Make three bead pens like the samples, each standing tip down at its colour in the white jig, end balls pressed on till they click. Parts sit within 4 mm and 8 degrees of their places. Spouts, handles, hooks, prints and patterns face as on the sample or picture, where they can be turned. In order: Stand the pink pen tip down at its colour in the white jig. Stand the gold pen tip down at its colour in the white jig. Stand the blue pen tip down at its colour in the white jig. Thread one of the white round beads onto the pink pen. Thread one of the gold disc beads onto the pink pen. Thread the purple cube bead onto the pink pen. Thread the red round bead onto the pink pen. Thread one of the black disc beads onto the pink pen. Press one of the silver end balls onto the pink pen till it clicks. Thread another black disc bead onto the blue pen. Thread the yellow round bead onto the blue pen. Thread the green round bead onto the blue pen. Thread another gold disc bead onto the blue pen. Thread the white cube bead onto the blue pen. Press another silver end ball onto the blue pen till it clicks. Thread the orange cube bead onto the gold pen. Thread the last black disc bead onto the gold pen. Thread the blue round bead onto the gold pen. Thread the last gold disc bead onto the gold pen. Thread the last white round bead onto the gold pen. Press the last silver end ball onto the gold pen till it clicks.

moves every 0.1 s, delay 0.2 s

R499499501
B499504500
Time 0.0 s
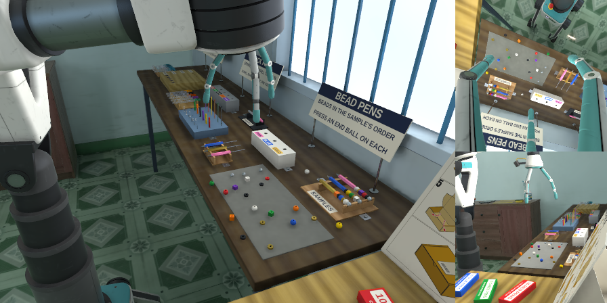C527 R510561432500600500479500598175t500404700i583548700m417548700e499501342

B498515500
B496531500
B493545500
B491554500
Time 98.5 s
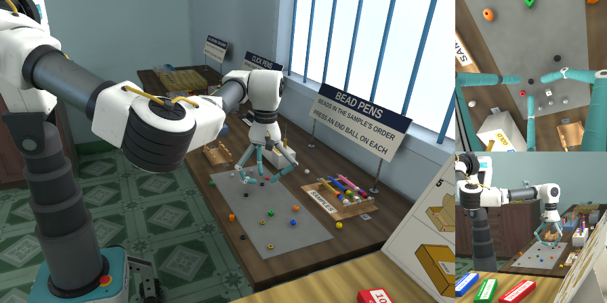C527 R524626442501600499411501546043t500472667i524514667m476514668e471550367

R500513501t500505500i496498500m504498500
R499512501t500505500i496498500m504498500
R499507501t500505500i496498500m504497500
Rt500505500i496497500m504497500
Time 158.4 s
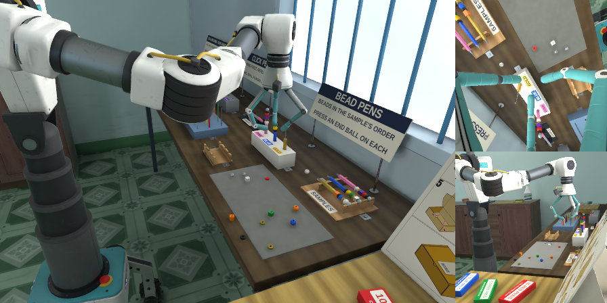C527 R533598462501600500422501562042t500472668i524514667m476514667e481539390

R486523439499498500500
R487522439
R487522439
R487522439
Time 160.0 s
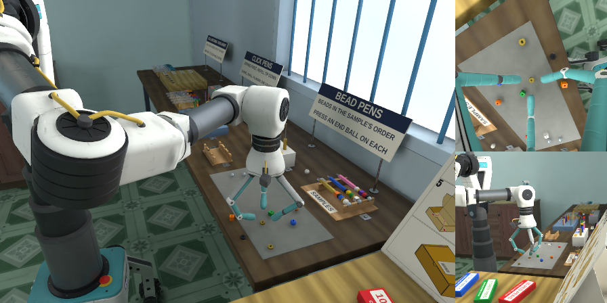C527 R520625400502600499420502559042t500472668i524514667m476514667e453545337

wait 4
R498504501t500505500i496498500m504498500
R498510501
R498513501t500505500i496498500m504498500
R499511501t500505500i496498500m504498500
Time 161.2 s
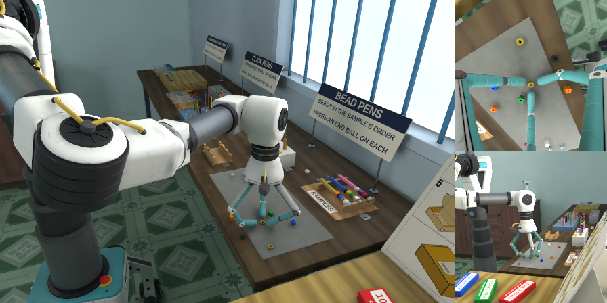C527 R520630400502600499420502559024t500483667i516510667m484509667e453547338

Rt500505500i496497500m504498500
Rt500505500i496497500m504498500
Rt500505500i496498500m504497500
Rt500505500i496498500m504497500
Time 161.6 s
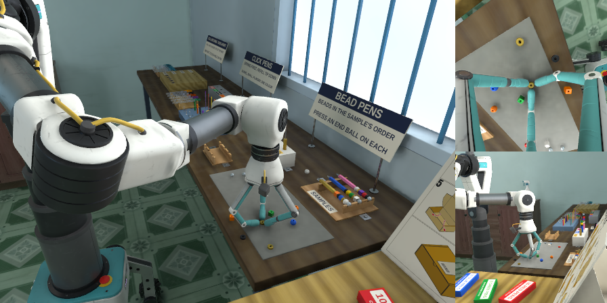C527 R520630400502600499420502559013t500489667i512507667m488507667e453547338

Rt500501500i499500500m500499500
Rt500503497i495497497m504498497
hold
R499498501t500504498i495496497m506498497
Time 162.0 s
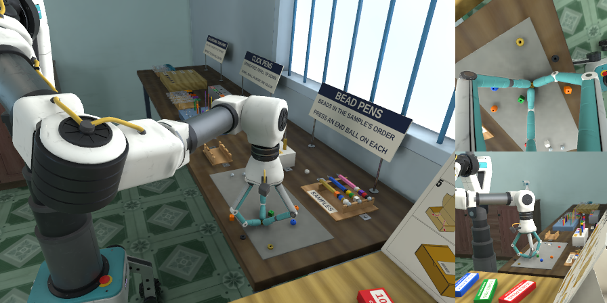C527 R520630400502600499420502559008t500492668i510506667m490505667e453546338

R499491502i494496497m507498497
R500483505i493496497
R503474517t500505497i492496496m507496496e511493507
R505470532t500506497m508495496e518495517
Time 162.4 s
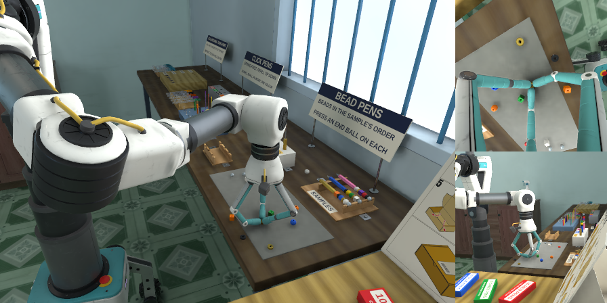C527 R520629401502600499420502559006t500493667i509505667m491506667e453546338

R507470547i491496495e526498529
R509471556500501501500t500507496i490495494m509495495
R510472561m510494494
R510473562t500508495i489494493m511494494
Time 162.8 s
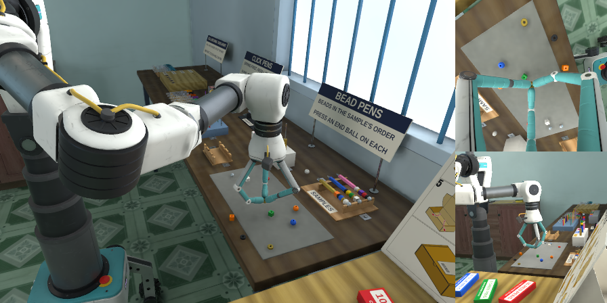C527 R523618414502600499420502560006t500493667i509505667m491506667e461545346

R510473562500501500500i488494492m512493493
R510473561t500509494i487494492
R510473561501502500500
R510473562
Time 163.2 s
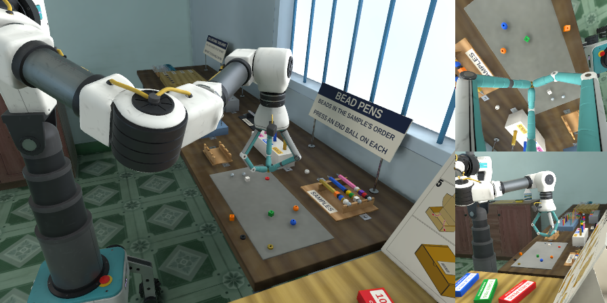C527 R527611433501600499420501561006t500493667i509505667m491506667e469545359

R510473561
R510473562
R510473561500501500500
R510474561
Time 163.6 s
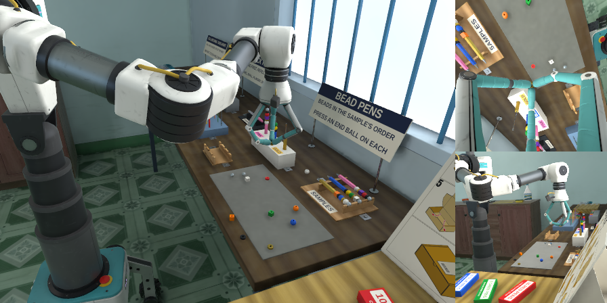C527 R532600457500600500421500562006t500493667i509505667m491506667e479541383

R509475560
R508478558501501499500
R507483550
R506489539500501499500
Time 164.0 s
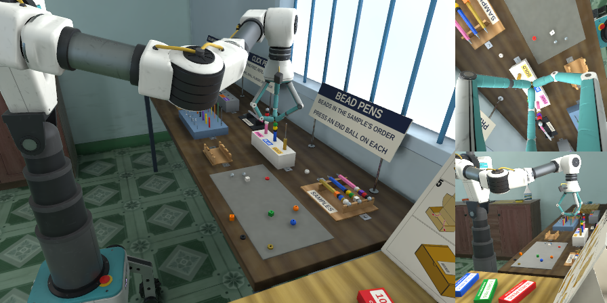C527 R535593475500600500422500562006t500493667i509505667m491506667e483537399

R504495527
R502497518
R501499512
R500499507
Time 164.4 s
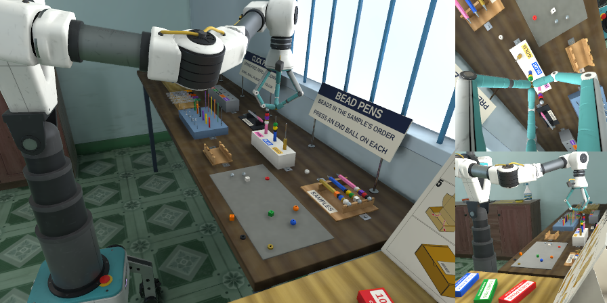C527 R538590489500600500423500563006t500493667i509505667m491506667e483532415

R500499505
hold
hold
Rt500508495i486494491
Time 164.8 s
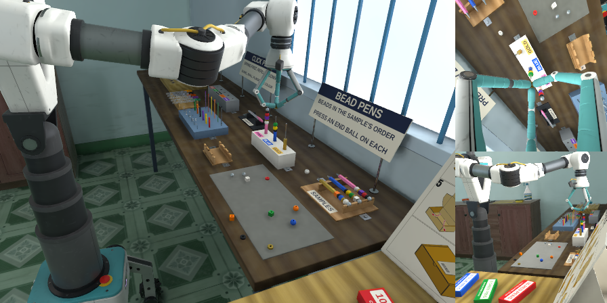C527 R539590491500600500423500563006t500493667i509505667m491506667e482531419

R498499500
hold
hold
hold
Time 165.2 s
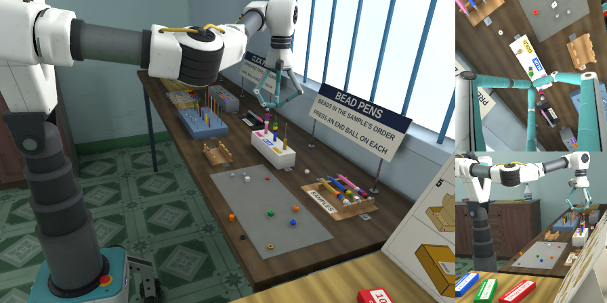C527 R539590491500600500423500563006t500493667i509505667m491506667e482531419

hold
R499504500e500499500
R499510499
R499515499
R499517500
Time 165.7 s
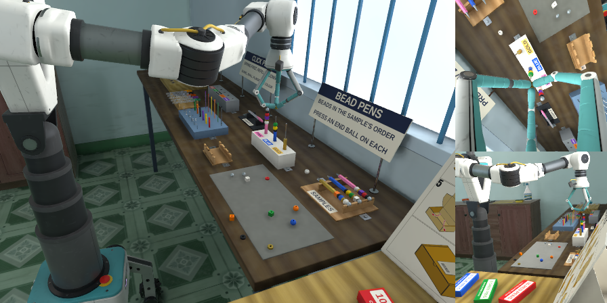C527 R538591491500600500423500563006t500493667i509505667m491506667e482531419

R499518501
R499517501
R499516500
R499514500
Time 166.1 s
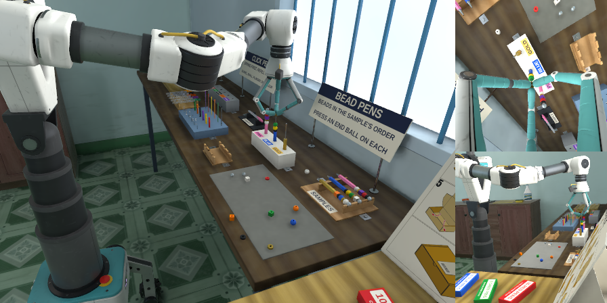C527 R539597491500600500423500563006t500493667i509505667m491506667e482533418

R498510501
hold
R499500501500500500500
hold
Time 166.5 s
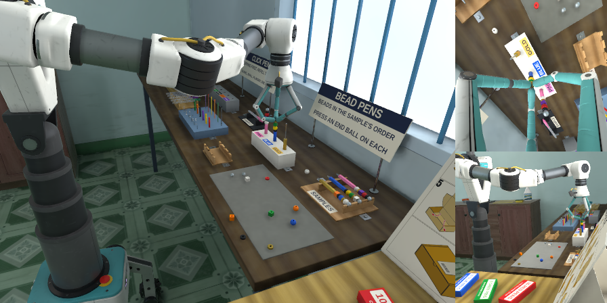C527 R539602491500600500423500563006t500493667i509505667m491506667e481536418

hold
R498499500t500506497i489496493m510494494
R498500500t500502499i496499498m503498498
Rt500499500i501500500m500500501
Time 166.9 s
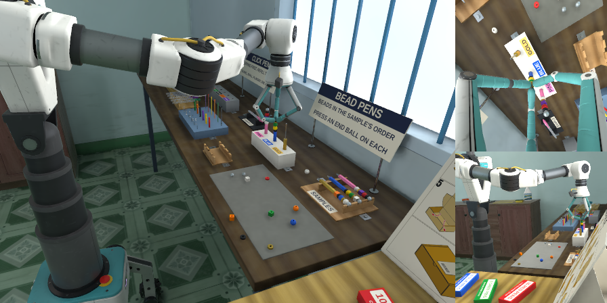C527 R539602491500600500423500563006t500493667i509505667m491506667e481536419

Rt500498500i501501500m499501500
Rt500498500i502501500m498501500
R499498501t500497500i503502500m497502500
R499492501t500493500i505503500m495503500
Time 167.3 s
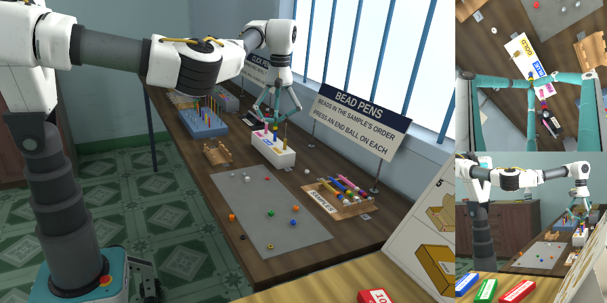C527 R539602491500600500423500563008t500492667i510506667m490506667e481536418

R499482501t500488500i509505500m491505500
R498468500t500485500i512507500m487507500
R497461497t500489500i508505500m491504500
R489476484500502500500m496502500
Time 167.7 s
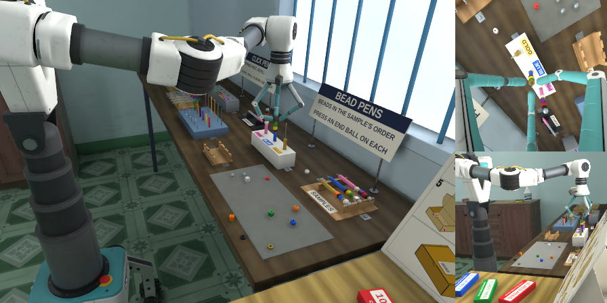C527 R539597491500600500423500563034t500478667i520512667m480512667e482534418

R481500470500504500500
R476523458500505501500e499524446
R475532454500505501500
R474536455500505501500
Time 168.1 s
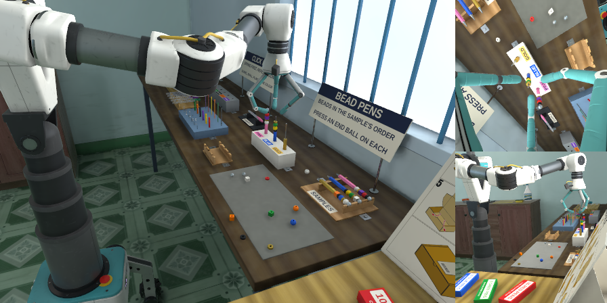C527 R534595482501600500425500566043t500472667i524514667m476514667e483537406

R473537456500505500500
R473536456500505500500
R473536455500505500500
R474535457500505501500
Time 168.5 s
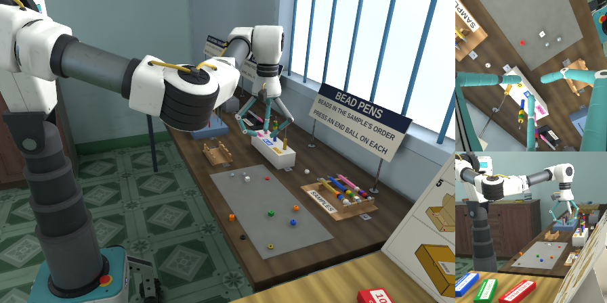C527 R526606468501600500429500570043t500472667i524514667m476514667e480544392

R476533460499504501500
R481528469499503501500
R486523478
R491516486500501500500
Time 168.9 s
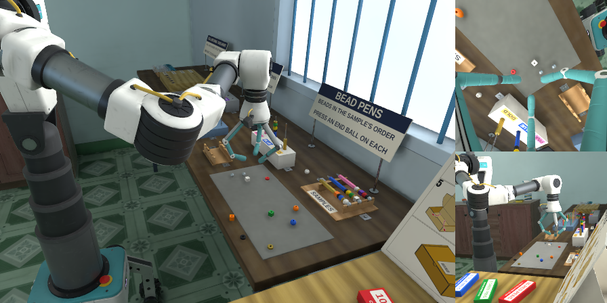C527 R517620452500600500433500574043t500472667i524514667m476514667e472553372

R494511491
R495507495
R497504497
R498502499
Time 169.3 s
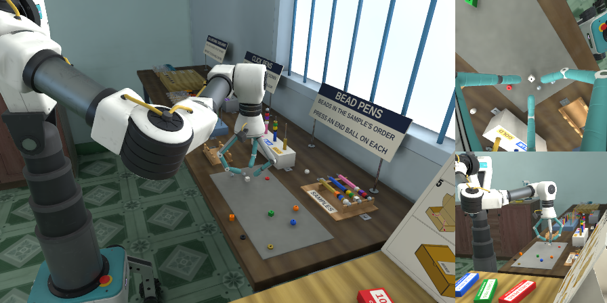C527 R514624448500600500434500575043t500472667i524514667m476514667e469555368

hold
hold
hold
hold
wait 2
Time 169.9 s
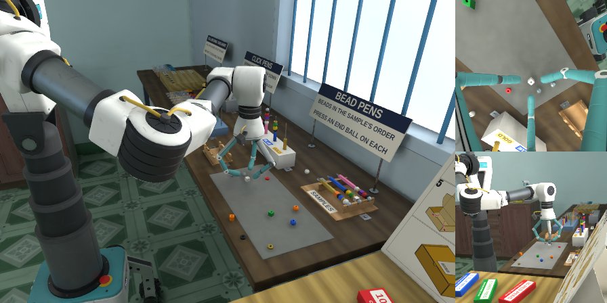C527 R514625448500600500434500575043t500472667i524514667m476514667e469555368

R499505501t500505500i496497500m504497500
R499510500
R499513500t500504500i496498500m504497500
R499511500t500504500i496498500m504498500
R499507501t500504500i496498500m504498500
Rt500504500i496498500m504498500
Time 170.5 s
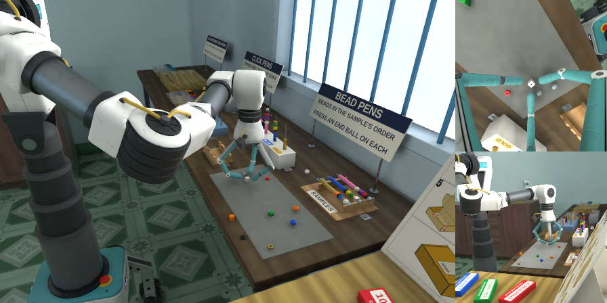C527 R514628448500600500434500575033t500477667i520511667m480511667e468556368

Rt500504500i496498500m504498500
Rt500504500i496498500m504498500
Rt500504500i496497500m504498500
Rt500504500i496497500m504498500
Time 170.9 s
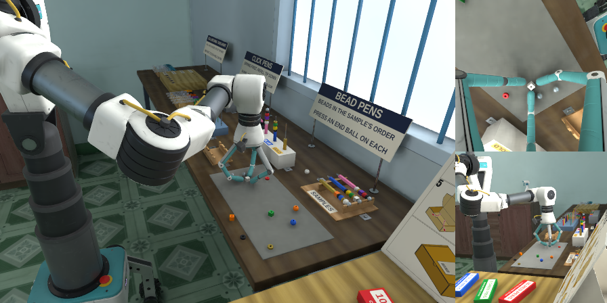C527 R514631448500600500433500575020t500484667i514508667m486508667e468557368

Rt500504500i496498500m504498500
R499497500t500504500i496498500m504498500
R499491501t500501499i499499499m501499499
R500483503t500502498i496498497m504497497
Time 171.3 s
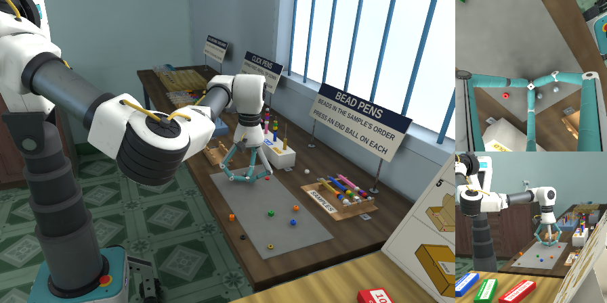C527 R514631448500600500434500575011t500488667i510506667m489506667e468557368

R505472512500501500500
R510464522
R517459534500502500500
R521458541499503500500i497498499
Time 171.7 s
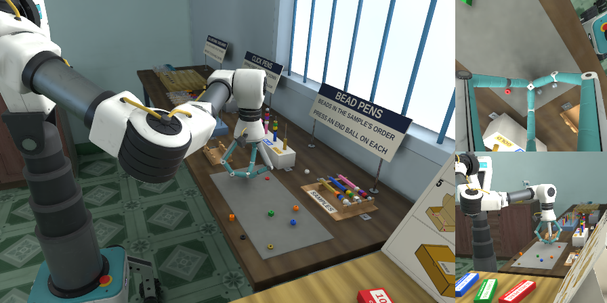C527 R515626449500600500434500575010t500488667i509505667m490506667e469556369

R522458545499504500500
R523459546500504500500
R523458546500504499500
R523458545500504499500
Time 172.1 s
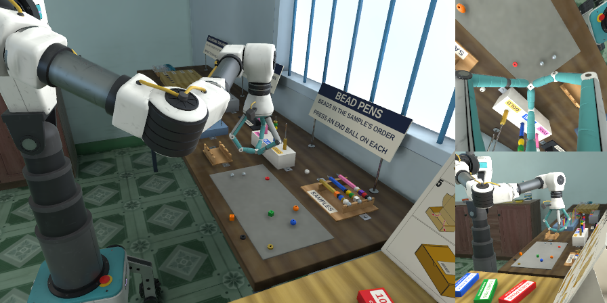C527 R522612461500600500436500577010t500488667i509505667m490506667e476550383

R522461545500503499500
R522465543500503499500
R519475537
R515484531
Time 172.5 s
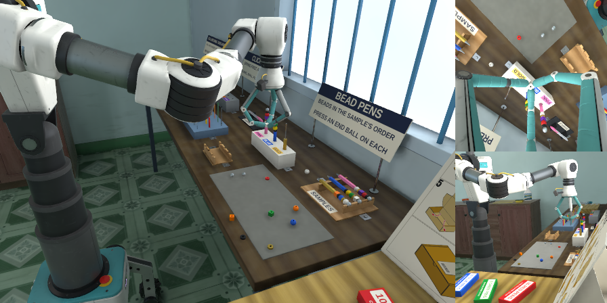C527 R532597479500600500440500580010t500488667i509505667m490506667e482538406

R510493522
R507496515
R504498510500501500500
R502498507
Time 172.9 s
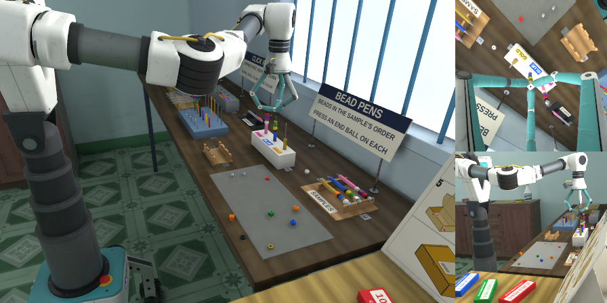C527 R537591488500600500441500581010t500488667i509505667m490506667e482534416

R501499504
R500499502500500499500
hold
hold
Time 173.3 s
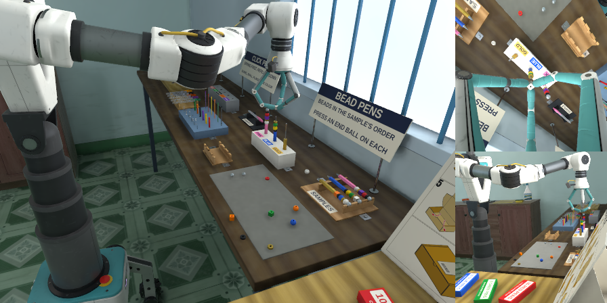C527 R539591491500600500442500581010t500488667i509505667m490506667e482532420

hold
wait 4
R498500500500498500500
R498501500500497500500
R497505501500496500500
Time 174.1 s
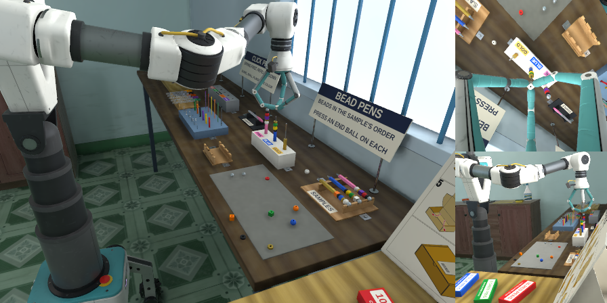C527 R539591491500600500442500581010t500488667i509505667m490506667e482533419

R497509501500496500500
R498512501500497500500e500503500
R499514500500498500500
R499514500
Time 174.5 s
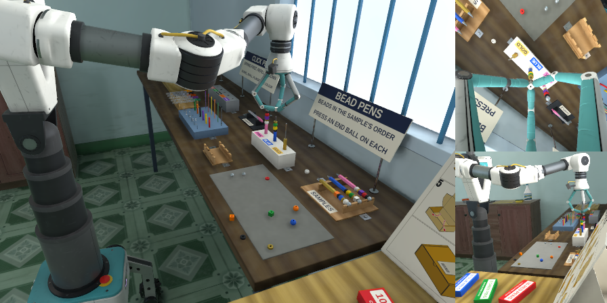C527 R538593491500600500438500579010t500488667i509505667m490506667e482533419

R499513500
R498512500
R498511501
R499507501
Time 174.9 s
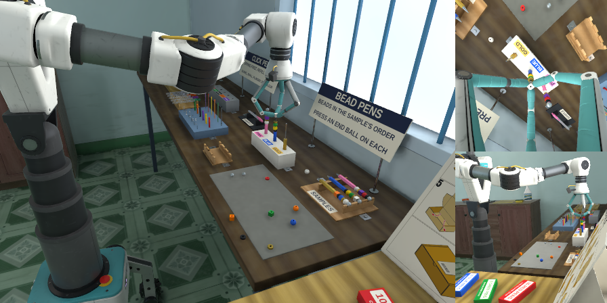C527 R538598491500600500437500578010t500488667i509505667m490506667e482535419

R499503501
hold
hold
hold
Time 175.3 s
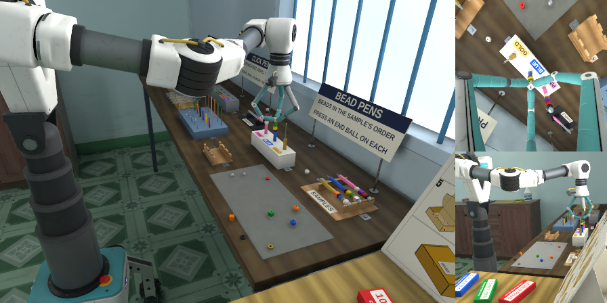C527 R538602491500600500437500578010t500488667i509505667m490506667e481537419

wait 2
Rt500501499i498499499m502499499
R499500501t500501500i499500500m501500500
Rt500499500i501500500m499500500
Rt500498500i502501500m499501500
R498500500t500497500i502501500m498501500
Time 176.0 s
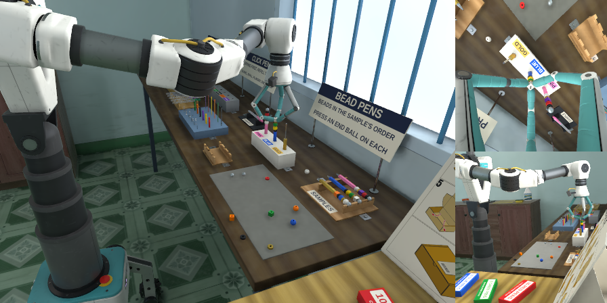C527 R538602491500600500437500578010t500488667i509505667m490506667e481537419

R498498500t500497500i502502500m497501500
R498491500t500493500i507505500m493504500
R498481500t500488500i512507500m489506500
R497468498500499500500m491506500
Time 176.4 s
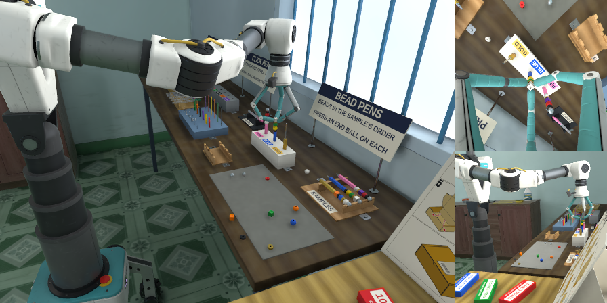C527 R538602491500600500437500578018t500484667i512507667m486507667e481537419

R494463493500496500500i506503500
R485483480500490500500
R476510468500484500500
R470533459500481500500
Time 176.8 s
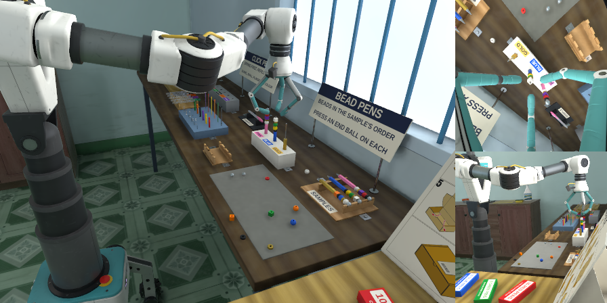C527 R538593490500600500436500577041t500473667i523513667m477514667e482534417

R468540457500479501500e493527441
R467541457500479501500
R467541457499479501500
R467541458499479501500
